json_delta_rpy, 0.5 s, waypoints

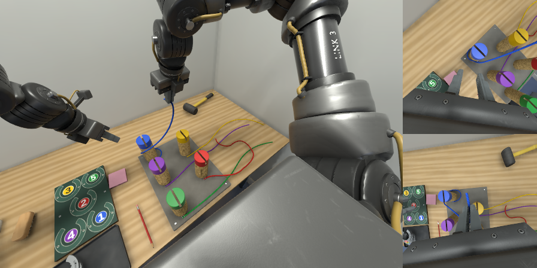R 537 -175 1149, 35 7 -94, 19 -98 0, 4. L 550 57 1067, 23 -33 -92, -81 -58 0, 32. Base. Camera 117 -43 1428, 56 -36 -74, -54 -84 0

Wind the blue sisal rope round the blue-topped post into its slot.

{"right": {"position": {"x": 57.4, "y": -108.1, "z": -25.9}, "rotation": {"roll": 0.2, "pitch": -3.2, "yaw": -13.1}, "grip": 0.00}, "left": {"position": {"x": 6.1, "y": -116.0, "z": -33.6}, "rotation": {"roll": -0.6, "pitch": 0.0, "yaw": -18.2}, "grip": 0.28}}
